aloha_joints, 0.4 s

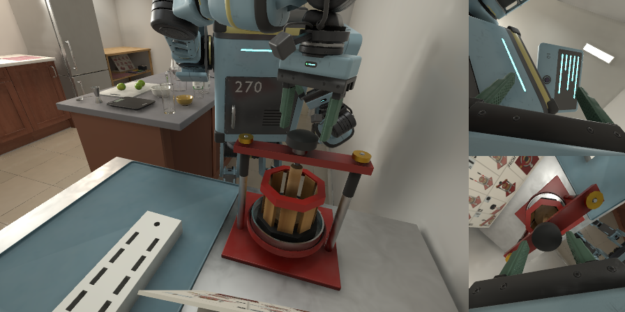R joints 122 3 -98 60 111 -94 101, 526 -3 1181, 0 0 -100, -71 -71 0, 68. L joints -2 12 -10 140 -32 62 -137, 193 113 1234, -18 -58 79, 57 59 56, 110. Torso joints 502. Base. Camera 897 -156 1337, -86 7 -50, 6 100 3
[-0.028, 0.211, -0.174, 2.449, -0.563, 1.082, -2.384, 1.00, 2.130, 0.055, -1.718, 1.051, 1.940, -1.646, 1.770, 0.61, 0.502, 0.000, 0.000, 0.000]

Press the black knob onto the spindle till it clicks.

[-0.029, 0.211, -0.174, 2.448, -0.562, 1.084, -2.384, 1.00, 2.208, 0.236, -1.659, 1.348, 1.982, -1.684, 1.902, 0.61, 0.502, 0.000, 0.000, 0.000]
